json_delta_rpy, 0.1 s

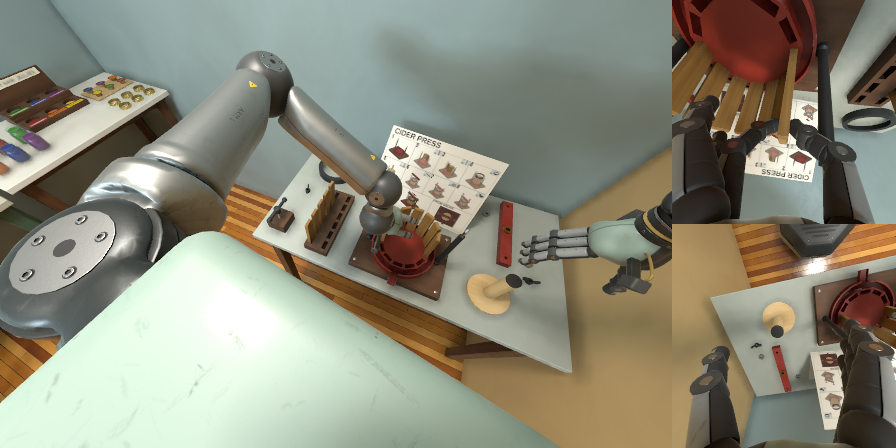R 497 -275 370, -1 0 -100, 0 100 0, 126, tips 0 -75 145, 23 74 147, 0 74 147, -23 74 147. L 539 98 194, 60 -3 -80, -6 99 -8, 5, tips 0 13 144, 23 -78 145, 0 -10 146, -23 -77 146. Base. Camera 115 35 798, 45 28 -85, 52 -85 0

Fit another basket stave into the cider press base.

{"left": {"position": {"x": 0.1, "y": 0.1, "z": -5.5}, "grip": 0.00}}
